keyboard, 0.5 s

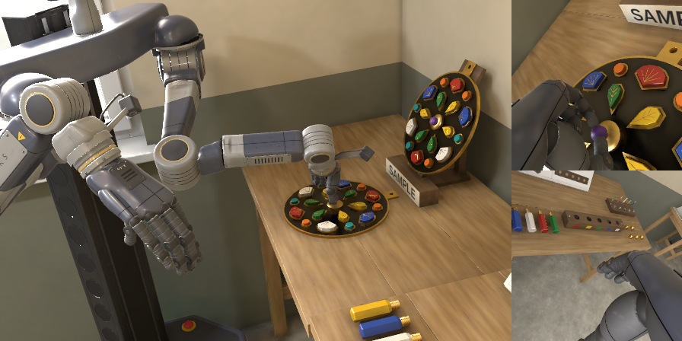R -187 439 632, 0 100 0, 85 0 -53, 96, tips 15 -12 123, 21 106 124, 4 106 125, -13 107 122, -28 104 102. L 106 726 1178, 0 100 0, -18 0 -98, 7, tips 19 -31 107, 18 -61 108, 7 -45 62, -10 -44 56, -22 -42 51. Base. Camera 752, -6 47 88, 99 12 0

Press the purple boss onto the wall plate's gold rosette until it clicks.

L> d1 f6 x7
